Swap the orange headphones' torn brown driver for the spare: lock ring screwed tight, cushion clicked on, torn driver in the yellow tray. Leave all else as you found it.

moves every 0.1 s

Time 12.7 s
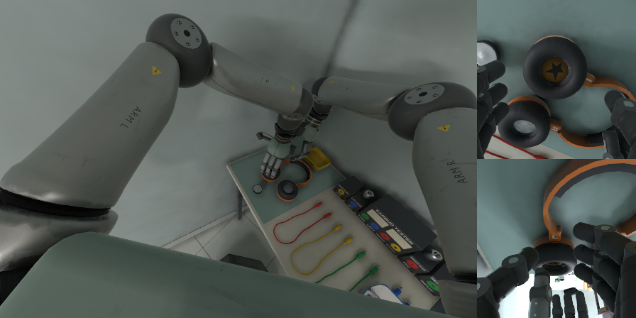C552 R557635362465589472562500422034t500473645i523524646m500524646r477524646e581543306 L538634347500600500560500580096t500558645i523444647m500444647r477444647e475525322

hold
R498501498 L499500499
R495506498500499500500 L498504500500499500500
R492511498 L496510500
R489519499500498500500 L495516500500498499500
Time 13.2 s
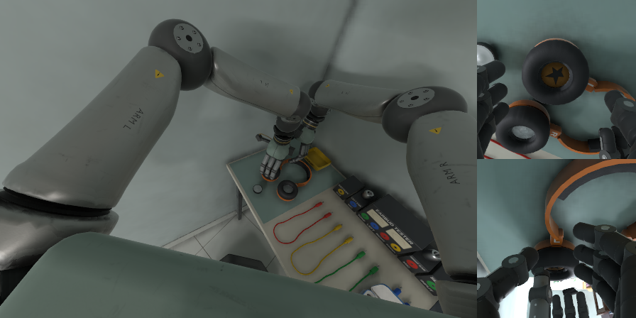C552 R555639362465589471563500423034t500473645i523524646m500524646r477524646e580545307 L537637347500600500559500581096t500558645i523444647m500444647r477444647e475527323

R488524499500498500500 L496519500500498499500
R491524498500498500500 L497519499
R497518499t500502500i500499500m500499500r500499500 L498516498500499500500t500497500i500501500m500501500r500501500e502520504
R499513498t500505500i500496500m500496500r500496500 L499511499t500493500i500504500m500504500r500504500e500518504
R499508497t500505500 L499507499500500500500t500490500i500507500m500507500r500507500
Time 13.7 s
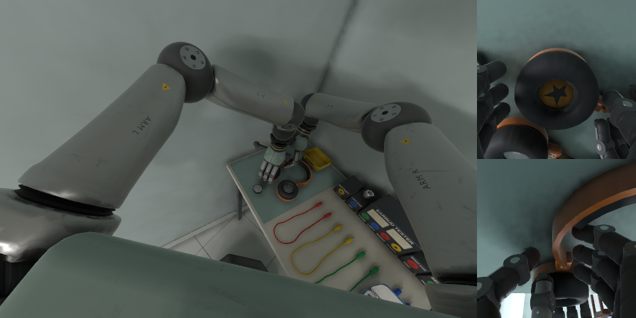C552 R552649362465589470565500424029t500476645i523523646m500522646r477522646e575553308 L537646347500600500557500582090t500554645i523446647m500446647r477446647e474535325

R499503498t500505500i500496501m500496501r500496501 Lt500490500i500510500m500510500r500510500
Rt500505500m500496501r500496501 Li500511500m500511500r500511500
Rt500505500i500496501m500495500r500495500 Lt500507500i500511500m500511500r500511500
Rt500505500m500494500r500494500 Lt500499500i500501500m500502500r500501500
Rt500505500i500495500m500494500r500494500 Lt500480498i500506499m500508499r500506499
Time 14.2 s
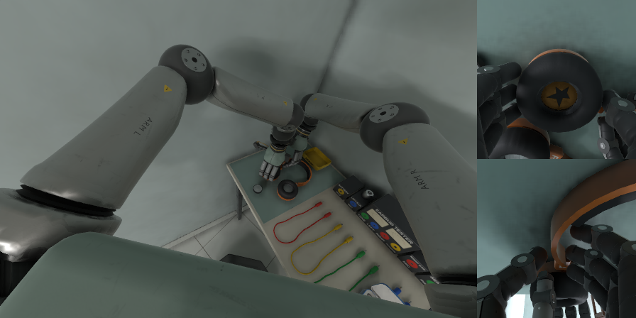C552 R552649362466589470565499424017t500482645i523522646m500516647r477516647e574553309 L537646348500600500557500582079t500552646i523459647m500456647r477459647e475536326

Rt500505500m500494500r500494500 Lt500462493i500513498m500514499r500513498
Rt500505500m500494500r500494500 Lt500462491i500515498m500519498r500516498
Rt500505500m500494500r500494500 L500499500t500461490i500523496m500529496r500522496
Rt500505500m500494499r500499499 Lt500460488i500524496m500530495r500523496
Rt500500499m500494500
